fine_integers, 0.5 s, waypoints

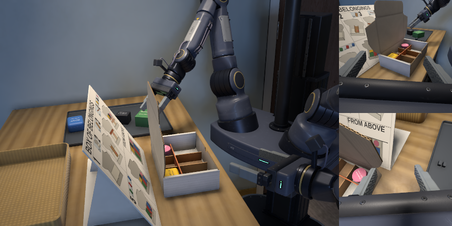R 414 -262 135, 77 -1 -63, -5 -100 -5, 71. L 508 220 173, 3 -100 -7, -99 -2 -13, 110. Base. Camera 1075 588 586, -61 -69 -40, -74 67 -4
41435,-26214,13467,-28180,1033,-13336,7098,50826,22034,17299,12161,-13447,12853,11000,0,0,0

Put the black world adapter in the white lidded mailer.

39261,-45685,9584,-25673,-6663,-12038,7097,50897,22041,17253,12168,-13450,12858,11000,5,-8,1
